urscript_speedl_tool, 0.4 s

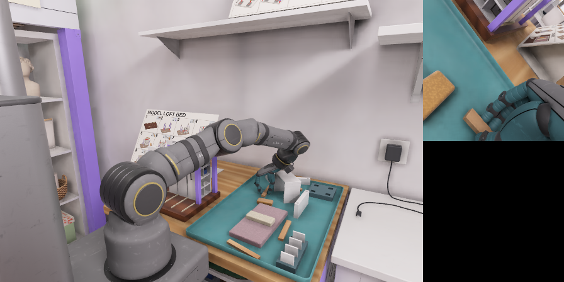R 190 421 860, 6 100 2, -89 4 46, 11, tips 13 28 105, 20 52 105, 5 52 106. Base. Camera 438, 0 26 97, 100 2 0

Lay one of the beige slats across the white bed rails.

speedl(in_tool([-0.002, 0.000, -0.020, 0.00, 0.00, 0.00]), a=5)
rq_move(255)
set_thumb([0.000, 0.000, 0.000])
set_index([0.000, 0.000, 0.000])
set_middle([0.000, 0.000, 0.000])
set_base([0.000, 0.000, 0.000])
